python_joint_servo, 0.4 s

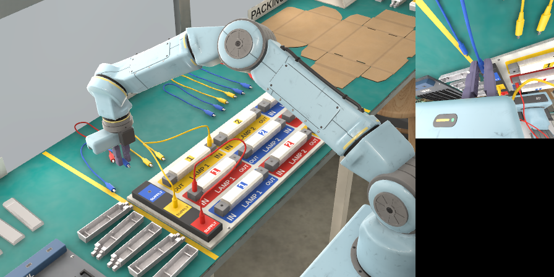R joints 8 63 38 66 -56 78 -161, 691 115 871, -8 2 -100, -20 -98 -1, 10. Torso joints 518. Base. Camera -180 798 1750, 53 -59 -61, -77 -64 -4
arm.servo_j([0.132, 1.104, 0.660, 1.148, -0.980, 1.361, -2.803])
arm.gripper.move(0.010)
torso.move(0.518)
base.move(0.000, 0.000, 0.000)

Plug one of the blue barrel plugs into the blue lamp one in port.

arm.servo_j([0.172, 0.870, 0.677, 1.339, -0.960, 1.278, -2.654])
arm.gripper.move(0.000)
